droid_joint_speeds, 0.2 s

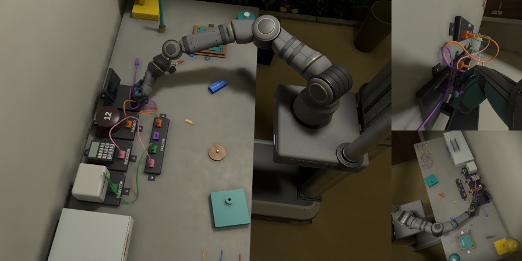R joints 45 83 69 65 -17 32 -135, 695 12 43, 78 6 -62, -8 100 -1, 1, tips 13 29 91, 16 48 93, 5 38 52. Torso joints 541. Base. Camera 437 622 1047, 2 -44 -90, -99 -12 4

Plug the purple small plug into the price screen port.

[-0.38, -0.30, -0.39, -0.32, -0.11, 0.32, 0.46, 1.00, 0.000, -0.010, 0.010, 0.000, 0.005, 0.010, 0.000, 0.000, 0.000, 0.000, 0.000, 0.000, 0.00]
